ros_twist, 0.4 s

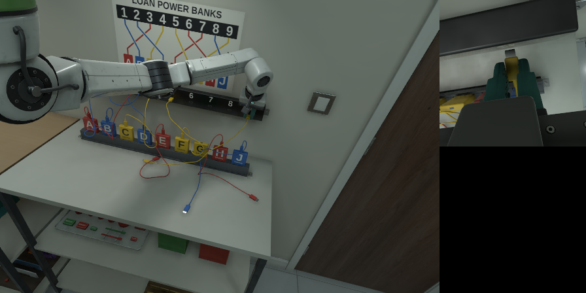R 936 -368 1108, 44 2 -90, 2 -100 -2, 15. Base. Camera 53 -379 1549, 81 10 -58, 21 -97 13

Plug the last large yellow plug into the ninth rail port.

twist: {linear: {x: 0.034, y: 0.000, z: -0.001}, angular: {x: 0.00, y: 0.00, z: 0.00}}
gripper: {position: 0.000}
cmd_vel: {linear: {x: 0.000, y: 0.000}, angular: {z: 0.000}}
